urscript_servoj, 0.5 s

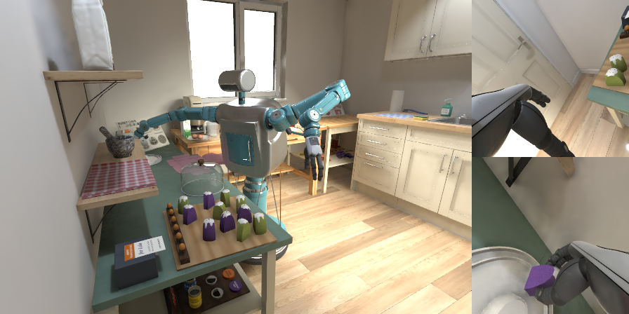R joints 114 88 -119 58 89 -36 -4, 436 -784 84, -11 -22 -97, 90 -43 0, 40, tips 16 19 124, 24 74 125, 7 74 125. L joints 58 130 -55 134 71 -51 72, 349 530 210, 0 0 -100, -73 -68 0, 96, tips 15 12 123, 21 -106 124, 4 -106 125. Torso joints 178. Base. Camera 1214 890 556, -72 -63 -30, -65 76 -2
servoj([1.9887, 1.5435, -2.0765, 1.0057, 1.5529, -0.6250, -0.0745]) # right
rq_move(149) # right
set_thumb([0.016, 0.019, 0.124]) # right
set_index([0.024, 0.074, 0.125]) # right
set_middle([0.007, 0.074, 0.125]) # right
servoj([1.0107, 2.2769, -0.9565, 2.3408, 1.2341, -0.8817, 1.2634]) # left
rq_move(0) # left
set_thumb([0.015, 0.012, 0.123]) # left
set_index([0.021, -0.106, 0.124]) # left
set_middle([0.004, -0.106, 0.125]) # left
set_torso([0.178])
set_base([0.000, 0.000, 0.0000])

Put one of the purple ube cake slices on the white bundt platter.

servoj([1.8887, 1.4996, -2.1227, 0.9621, 1.6615, -0.5116, -0.0880]) # right
rq_move(151) # right
set_thumb([0.016, 0.018, 0.124]) # right
set_index([0.024, 0.075, 0.125]) # right
set_middle([0.007, 0.075, 0.125]) # right
servoj([1.0105, 2.2767, -0.9558, 2.3413, 1.2335, -0.8825, 1.2643]) # left
set_base([0.000, 0.000, -0.0001])
